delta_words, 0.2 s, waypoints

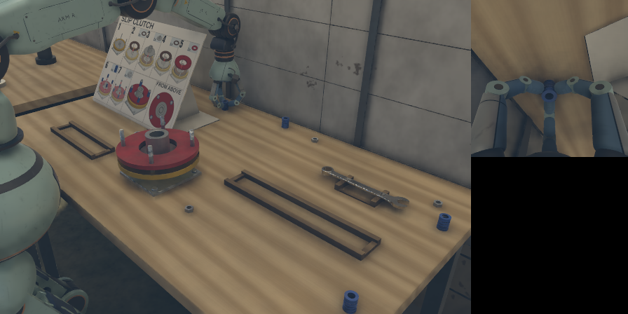R -36 530 1312, 0 100 -1, -99 0 15, 19, tips 0 -18 133, 15 8 134, -15 9 133. Base. Camera 544, 0 48 88, 100 0 0

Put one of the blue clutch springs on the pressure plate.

R right 0 close 16t500502498i497498497m504498497 B500500500
